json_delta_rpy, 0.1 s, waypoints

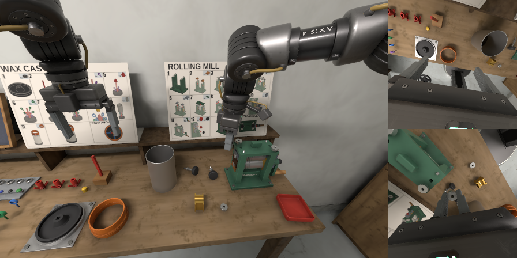R 512 -162 206, 0 -1 -100, -87 50 -1, 21. L 485 227 293, 0 0 -100, 0 -100 0, 110. Base. Camera 139 -8 498, 85 -8 -52, -10 -100 0

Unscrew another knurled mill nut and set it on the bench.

{"right": {"position": {"x": -5.7, "y": 22.6, "z": -58.6}, "rotation": {"roll": 0.5, "pitch": 0.1, "yaw": -24.0}, "grip": 0.11}, "left": {"position": {"x": 0.7, "y": -0.7, "z": -0.2}}}
